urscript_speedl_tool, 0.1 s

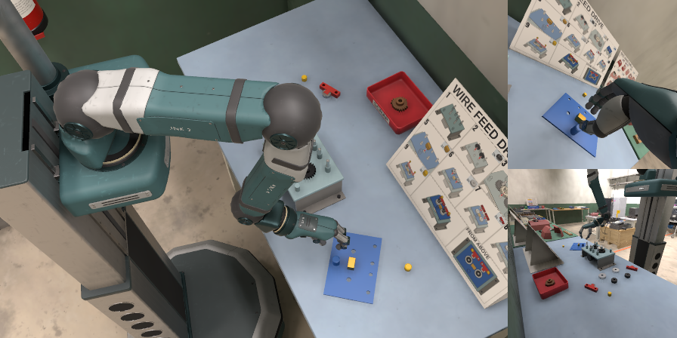R 30 1199 492, 27 96 -5, 94 -27 -21, 24, tips 15 28 124, 24 67 125, 7 66 125. Base. Camera 2138, -10 86 50, 99 12 0

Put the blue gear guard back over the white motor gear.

speedl(in_tool([-0.020, -0.014, 0.090, -0.02, -0.02, 0.06]), a=5)
rq_move(191)
set_thumb([0.000, 0.000, 0.000])
set_index([0.000, 0.000, 0.000])
set_middle([0.000, 0.000, 0.000])
set_base([0.000, 0.000, 0.00])
